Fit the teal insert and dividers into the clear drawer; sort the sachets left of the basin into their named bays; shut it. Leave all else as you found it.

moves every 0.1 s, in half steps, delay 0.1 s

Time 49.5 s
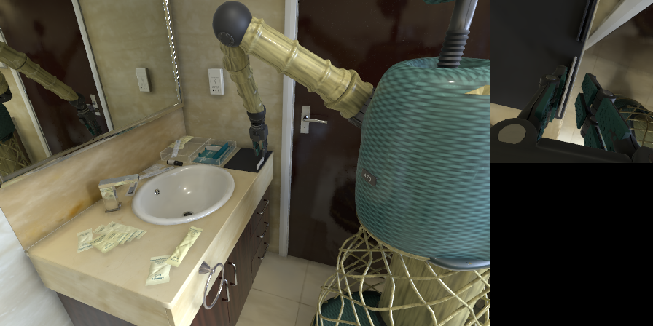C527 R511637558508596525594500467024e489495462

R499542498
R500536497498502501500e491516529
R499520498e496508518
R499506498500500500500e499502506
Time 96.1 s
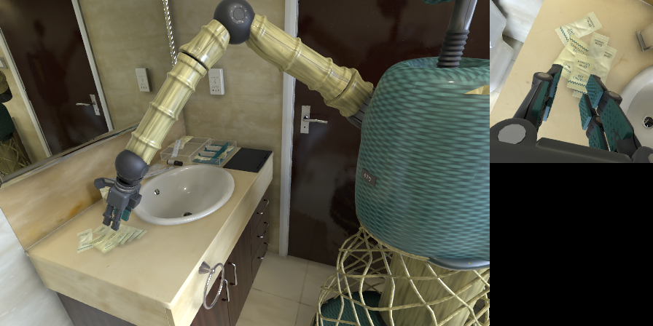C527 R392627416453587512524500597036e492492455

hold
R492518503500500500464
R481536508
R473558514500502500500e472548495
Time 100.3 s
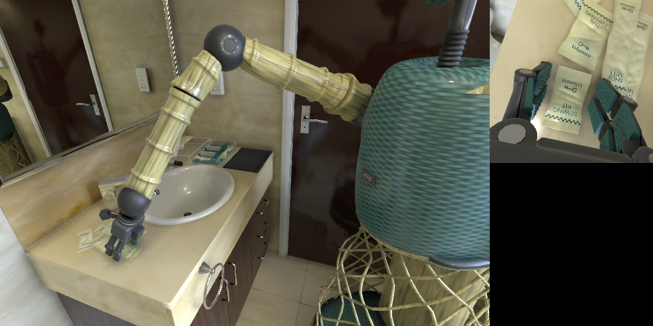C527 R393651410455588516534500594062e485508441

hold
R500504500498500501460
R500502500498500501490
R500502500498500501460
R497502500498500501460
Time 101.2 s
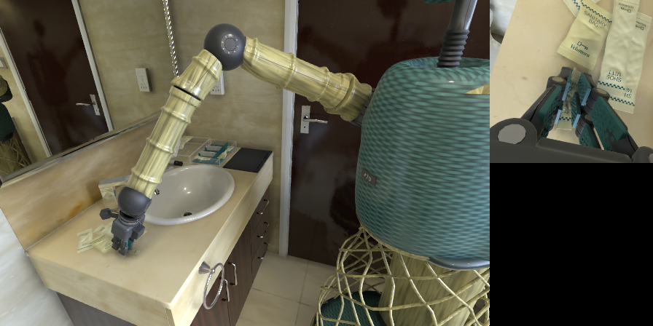C527 R393651410455588516534500594013e485508441

R500508503500500500490
R497506500498500501495
R498506501500500500493
R498506501500500500494
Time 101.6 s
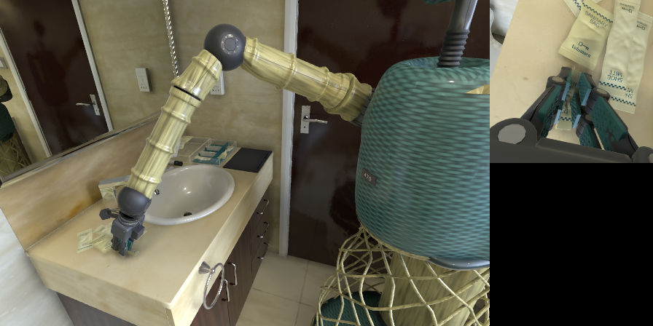C527 R393651410455588516534500594013e485508441

hold
hold
hold
R499500498
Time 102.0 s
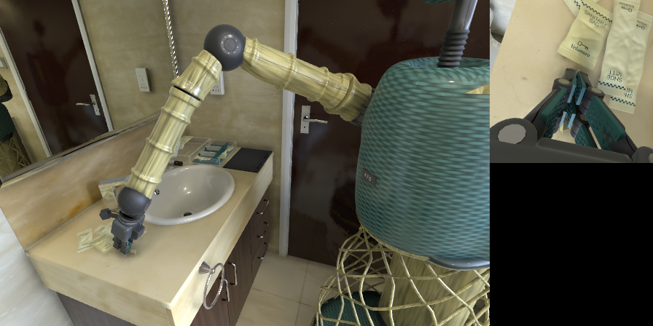C527 R393651410456588516534500594002e485508442

R499492498
R499466498
R500440500
R502432499
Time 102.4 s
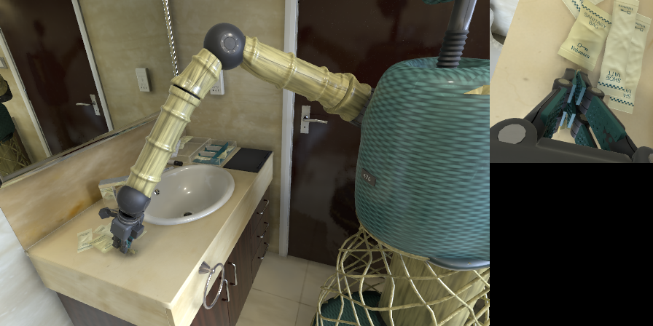C527 R393649410455588516534500594002e486506442

R502442499
R498468501
hold
hold
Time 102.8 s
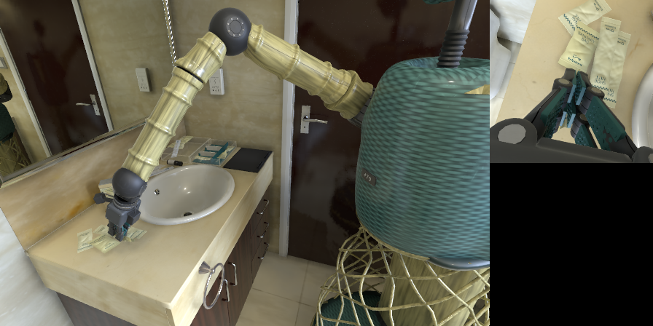C527 R393637410455588516534500594002e489499446

hold
hold
hold
hold
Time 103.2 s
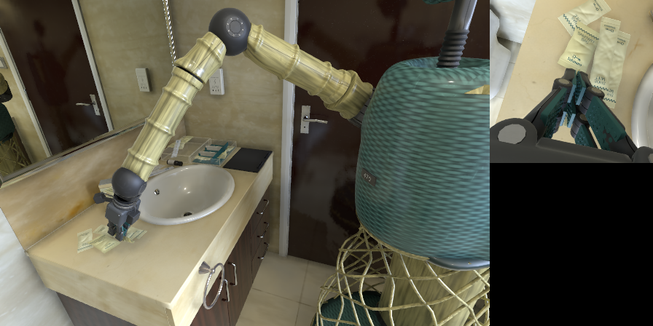C527 R393637410455588516534500594002e489499446

hold
hold
hold
hold
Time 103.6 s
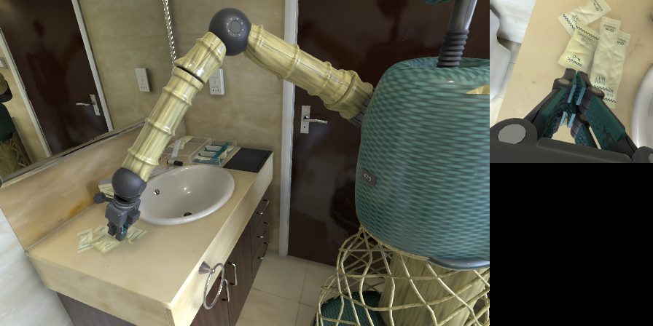C527 R393637410455588516534500594002e489499446

hold
hold
hold
hold
hold
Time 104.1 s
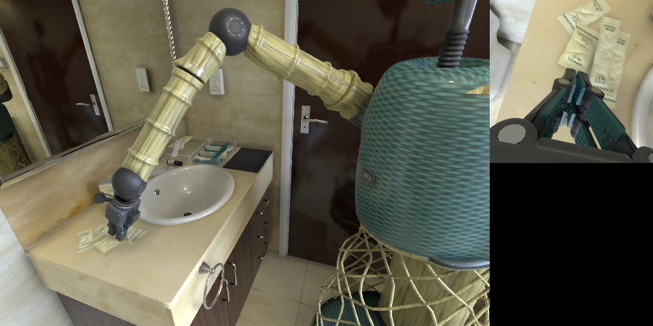C527 R393637410455588516534500594002e489499446

hold
hold
hold
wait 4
R502474503
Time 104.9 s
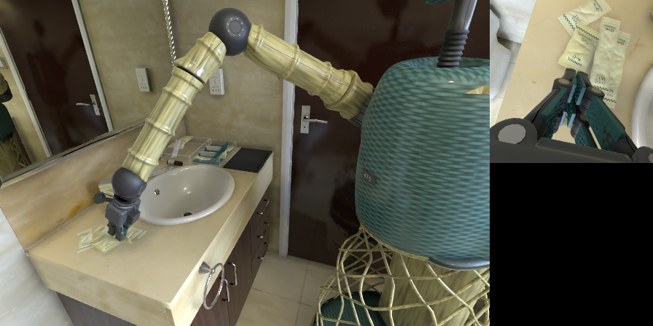C527 R393637410455588516534500594002e489499446

R505448511e515466528
R514438544503502500500e522452541
R524448579506504501500e529444543
R532464603506504501500
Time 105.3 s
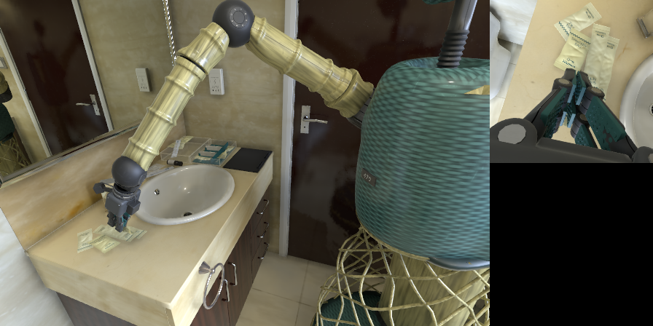C527 R394628415455588517535499594002e492492451

R540482614506504501500
R541490619507506503500
R541490619508508501500e530462521
R541490619508508501500e527466525
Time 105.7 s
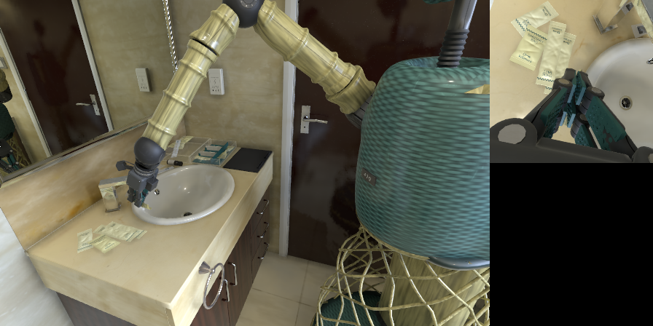C527 R402623439454586522538497593002e499481458

R539492617508506501500e525470521
R539492620507506500500
R539492620507506500500
R536494619507506500500e517480517
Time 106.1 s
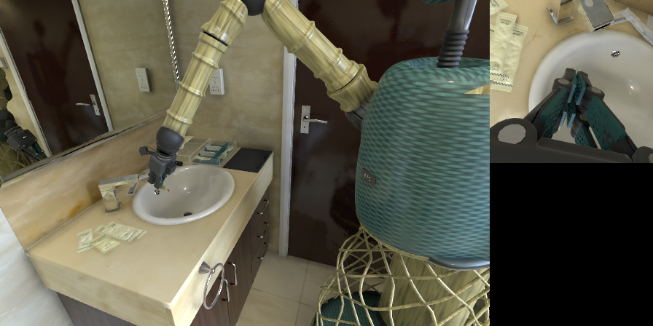C527 R411621465455584529542492590002e505474464

R534496620507508500500e512486523
R532496620506508501500e510490532
R530496621506506501500e508492539
R530496621507506500500e508494549
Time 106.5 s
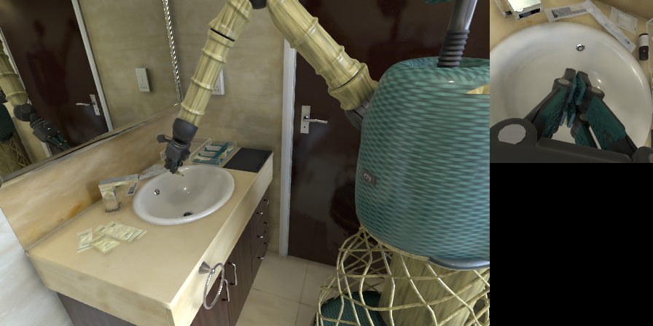C527 R418620492456583534547489588002e508470469

R528498622507506500500e506498560
R527500621506506498500e508500566
R526500622506506498500e508502570
R526500622504504499500e511504573
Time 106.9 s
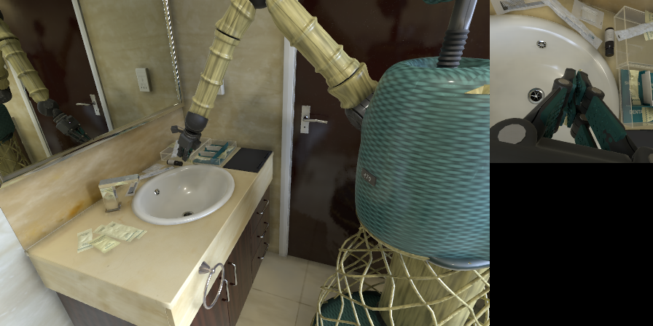C527 R424619519457581540550485585002e510469483

R524502620504504499500e511506573
R526504619
R527504621502506499500
R526504622502506499500
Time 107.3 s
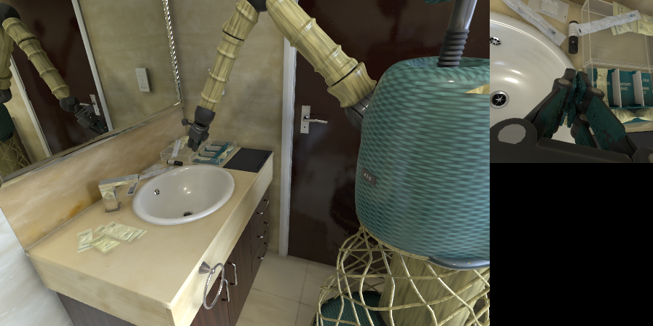C527 R430620546459581543552482583002e513471500

R523504619502504499500
R524506620502504499500
R524508620499504498500
R524510620499504498500
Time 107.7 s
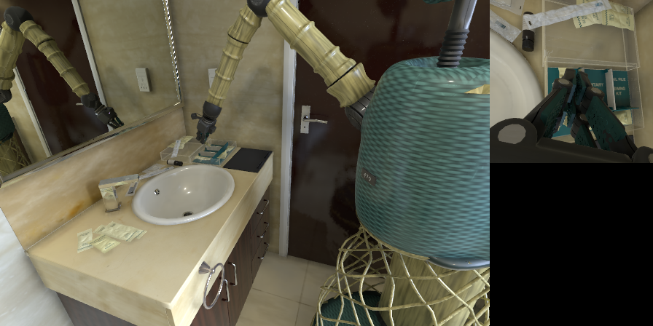C527 R435621574462581544555481581002e514474513

R525508617502504499500
R524508620500504497500
R524512620499504498500
R519522609502504499500
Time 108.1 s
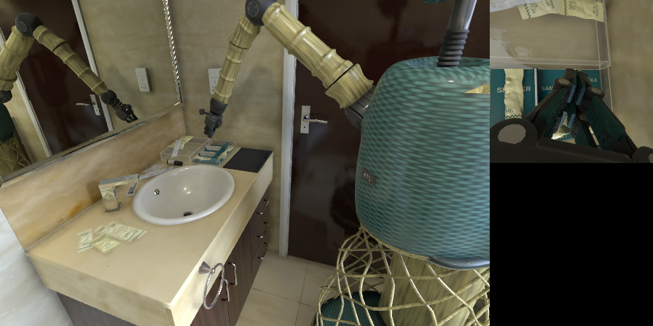C527 R441624601464582544557481580002e511482519

R521536598502504499500
R514554557500502500500
R504566517497502502500
R499560498
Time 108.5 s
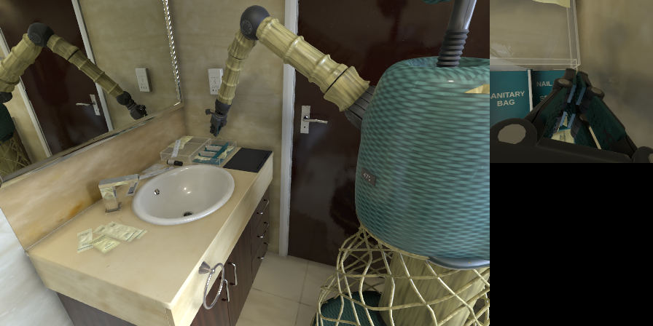C527 R445632621466583545558481579002e508493529

R499550496497500502500
R499542496495500503500
R500536497
R500520497498500501500
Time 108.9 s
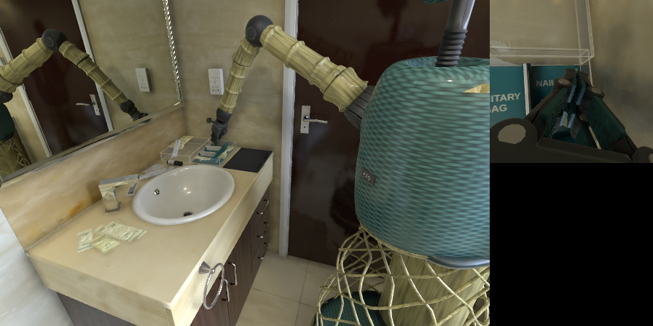C527 R444643622466584542559484579002e513499542

hold
hold
hold
hold
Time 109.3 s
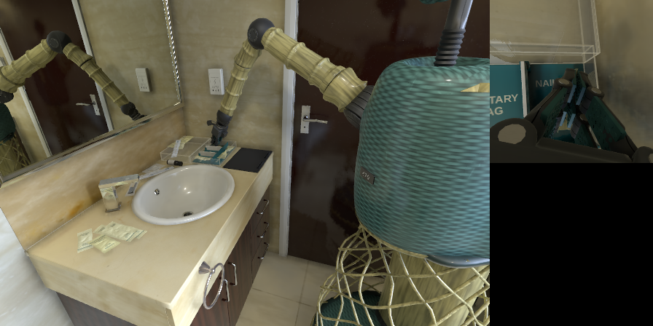C527 R444647622465584541559485579002e514501545

R502498496
hold
hold
hold
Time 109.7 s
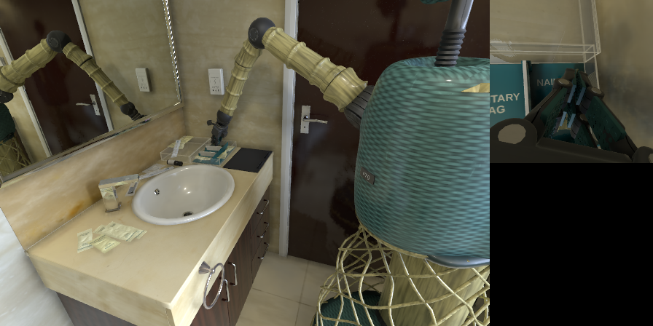C527 R444647621465584542559485579002e515500545

hold
hold
R501502502500500500512
hold
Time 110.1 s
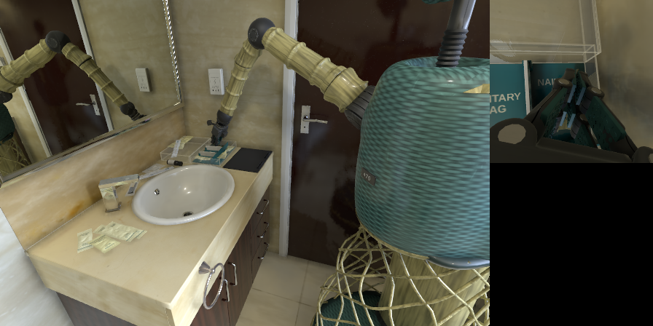C527 R444647621465584542559485579002e514501545

hold
R500500500
R500486500
R500460500500500500500
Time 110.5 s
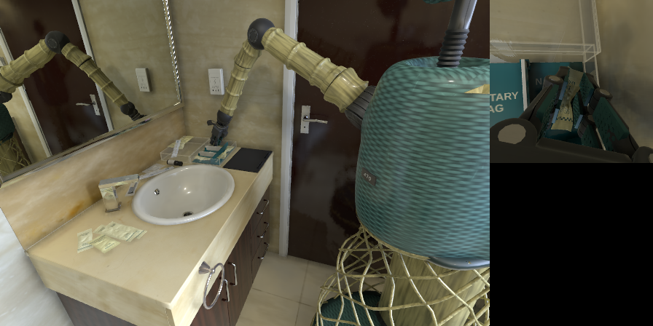C527 R444647621465584541559486579018e513502545

R499428491
R496402473
R489402444500498500500
R483426404500498503500
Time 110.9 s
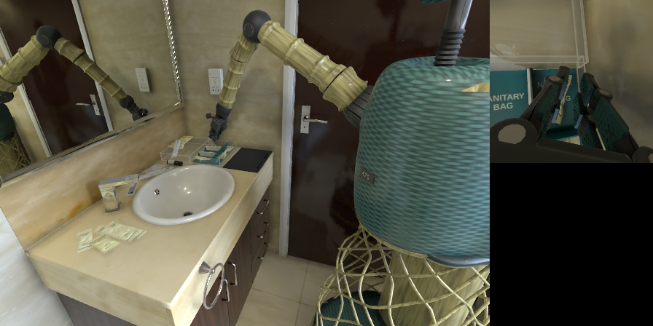C527 R443634620465584541559486580018e509492531

R478452376501500504500
R476470367501500504500
R471484371498500504500
R470492379497498502500e502484472
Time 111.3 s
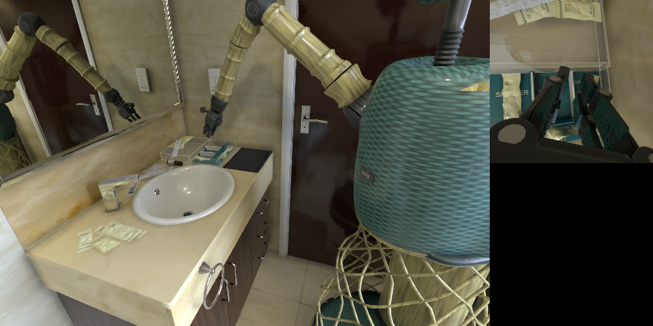C527 R439622596462583541559488580018e514478519

R469498384497498502500e500484468
R469500387495498503500e500482466
R471494383e499480457
R472484375498498504500e496480446
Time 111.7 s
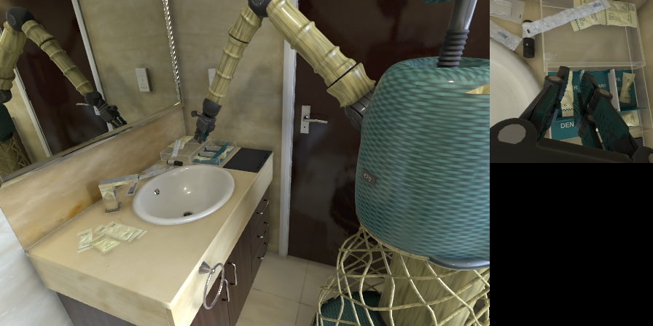C527 R432620570460583539558491581018e515474512

R473482369e491482435
R476484370498500504500e486484426
R475486375e485488417
R476492380e487490413
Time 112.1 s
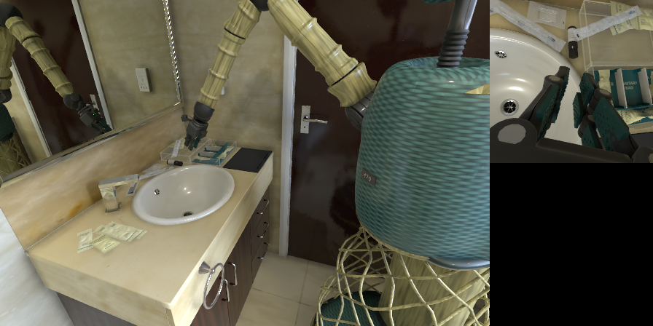C527 R427617545457582538558493581018e514469498

R474492378496498501500e489494412
R472490375e491496418
R471492373e491500433
R469498377497498500500e491506453
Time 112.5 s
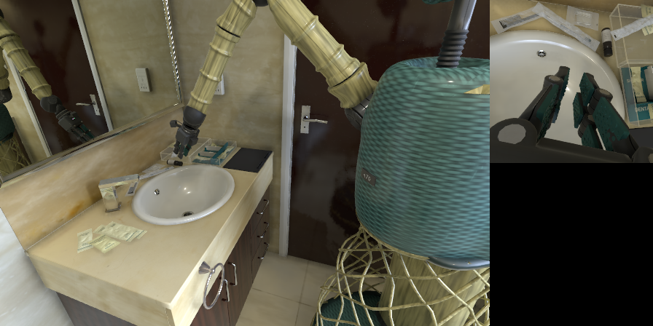C527 R421616518456582536558495581018e511468479

R464506381496498501500e487512468
R461510380496498501500
R457512381496496498500
R455514382496496498500
